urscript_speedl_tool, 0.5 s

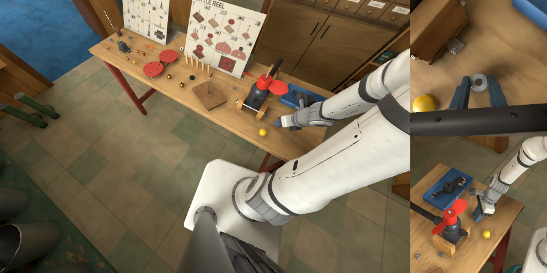R 366 577 349, -8 91 41, 98 0 19, 27. Camera 602, 0 90 43, 100 0 0

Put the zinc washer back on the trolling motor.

speedl(in_tool([0.053, -0.063, -0.188, -0.07, 0.00, 0.15]), a=5)
rq_move(255)
